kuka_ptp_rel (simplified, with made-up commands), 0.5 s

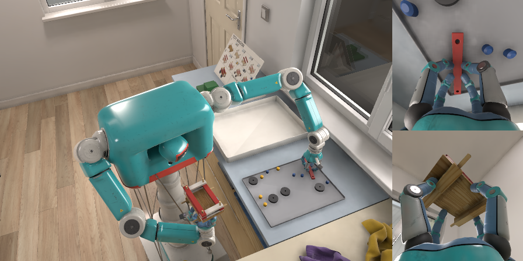R joints 43 1 -65 58 39 104 118, 384 0 303, -1 0 100, 100 0 1, 93, tips 0 -53 123, 39 0 123, 0 53 123, -41 0 124. L joints 54 95 -104 87 -71 39 -78, 297 634 17, 0 1 -100, 32 -95 -1, 22, tips 0 17 123, 18 0 123, 0 -18 123, -17 0 122. Torso joints 472. Base. Camera 919 -254 1203, -66 31 -68, 48 88 -6

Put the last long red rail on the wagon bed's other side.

R: PTP_REL {A1 0.01, A2 -0.03, A3 0.01, A4 -0.11, A5 0.03, A6 0.05, A7 0.06}
R: GRIP(78.4)
L: PTP_REL {A1 9.50, A2 11.70, A3 6.45, A4 17.00, A5 -8.20, A6 14.20, A7 14.30}
L: GRIP(6.8)
